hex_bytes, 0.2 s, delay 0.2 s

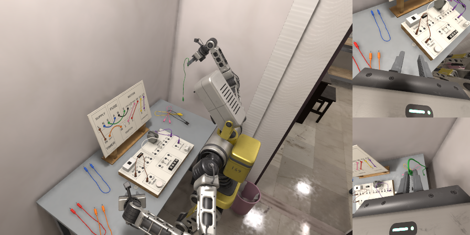R 172 651 1397, -53 81 25, 45 2 89, 10. L -95 941 548, -14 66 74, 98 0 18, 36. Base. Camera 1960, 8 63 77, 99 -12 0

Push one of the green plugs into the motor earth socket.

82280C7BD84482E7BBFFF800800800800800800AD0800800800
